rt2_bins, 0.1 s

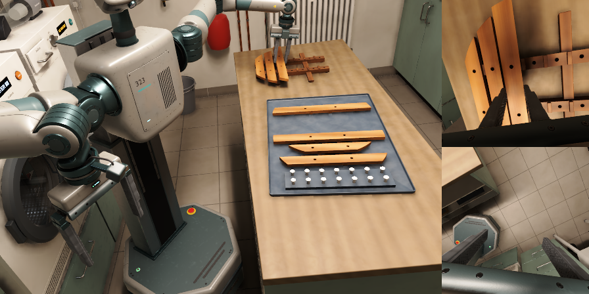R 402 -450 243, 0 0 -100, 0 -100 0, 128. L 165 775 56, -13 -8 -99, 84 52 -16, 39. Base. Camera 901 -672 791, -51 62 -60, 82 56 -12

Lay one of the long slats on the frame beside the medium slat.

0 128 128 128 128 128 128 0 128 128 126 128 128 128 205 128 128 128
